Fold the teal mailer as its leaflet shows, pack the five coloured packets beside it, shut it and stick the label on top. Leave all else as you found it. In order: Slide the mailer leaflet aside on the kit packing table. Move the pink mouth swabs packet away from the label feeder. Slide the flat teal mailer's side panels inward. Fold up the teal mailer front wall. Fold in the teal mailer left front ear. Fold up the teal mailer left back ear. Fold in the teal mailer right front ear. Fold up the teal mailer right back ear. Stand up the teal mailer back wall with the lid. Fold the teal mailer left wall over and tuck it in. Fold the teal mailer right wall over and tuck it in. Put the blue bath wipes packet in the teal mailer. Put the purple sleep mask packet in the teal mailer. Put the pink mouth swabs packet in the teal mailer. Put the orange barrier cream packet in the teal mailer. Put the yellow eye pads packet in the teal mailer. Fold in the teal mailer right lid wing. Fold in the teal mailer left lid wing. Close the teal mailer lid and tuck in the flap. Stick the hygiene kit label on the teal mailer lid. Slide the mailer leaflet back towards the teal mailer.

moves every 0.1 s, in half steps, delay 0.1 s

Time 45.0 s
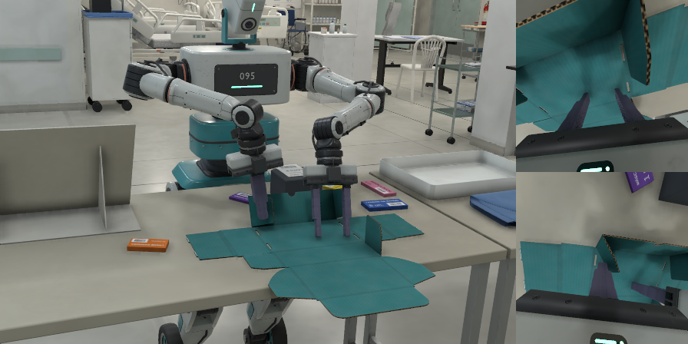C518 R504645609516599504593484532000e427566638 L551653605506592461599500516062e584583696

R453510447488500510500e487488503
R480514420481500506500
R493516409477500506500
R492516406477502506500
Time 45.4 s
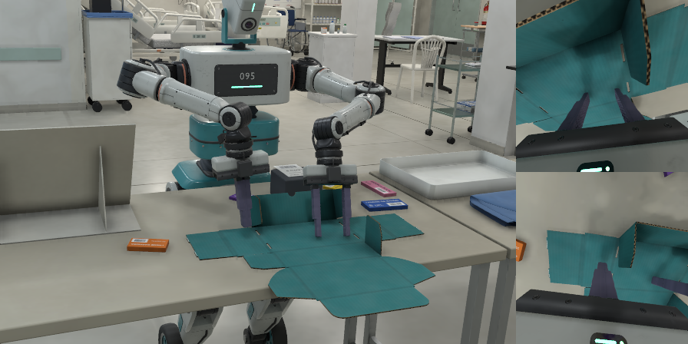C518 R497647594511599491594493534000e427565638 L551653605506592461599500516062e584583696

R495514405477502506500
R495514405475500505500
R494514407475500505500
R494516411478500504500
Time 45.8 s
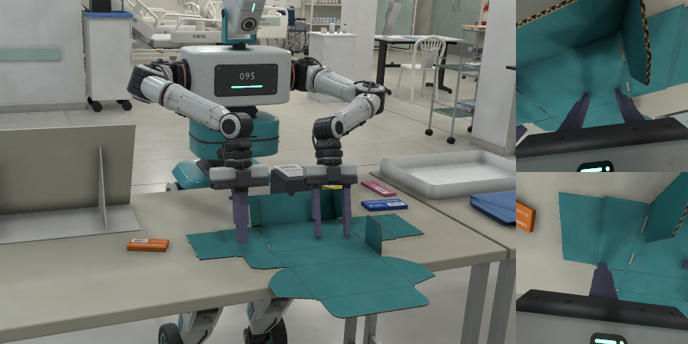C518 R495649575507596474594502534000e434569638 L551653605506592461599500516062e584583696

R498528443486500502500
R502538479
R512530499
R519512503
